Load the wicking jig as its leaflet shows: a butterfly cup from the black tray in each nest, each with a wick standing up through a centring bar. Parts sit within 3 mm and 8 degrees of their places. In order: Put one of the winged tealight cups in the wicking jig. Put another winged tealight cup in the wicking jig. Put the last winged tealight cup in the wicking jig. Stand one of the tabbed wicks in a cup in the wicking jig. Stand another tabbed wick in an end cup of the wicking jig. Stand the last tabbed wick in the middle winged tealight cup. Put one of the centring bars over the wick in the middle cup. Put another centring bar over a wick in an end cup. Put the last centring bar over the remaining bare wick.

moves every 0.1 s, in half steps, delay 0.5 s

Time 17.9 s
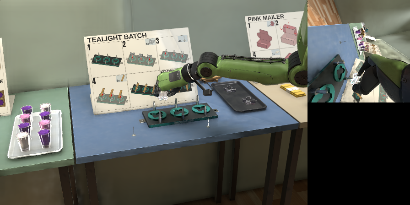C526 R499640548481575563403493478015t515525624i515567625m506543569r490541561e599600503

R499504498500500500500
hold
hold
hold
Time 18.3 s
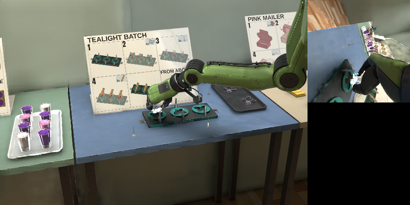C526 R496648545487578561403502477015t515525624i515567625m506543569r490541561e594600501

hold
hold
hold
hold
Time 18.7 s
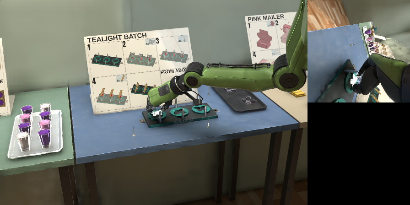C526 R496650545487578561403501477015t515525624i515567625m506543569r490541561e594600500

R502502499
R502506496501498502500
R502510496
R502510499
R500510500
R500508500
hold
R500502500
hold
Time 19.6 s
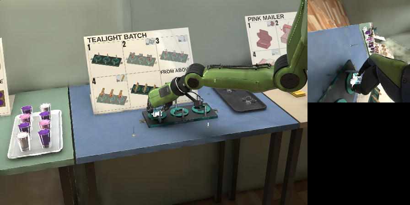C526 R496651544486578561403501476015t515525624i515567625m506543569r490541561e594600500

hold
Rt501504499i500496499m500500499
Rt500501500i500499500
Rt500499500i500501500m500500501
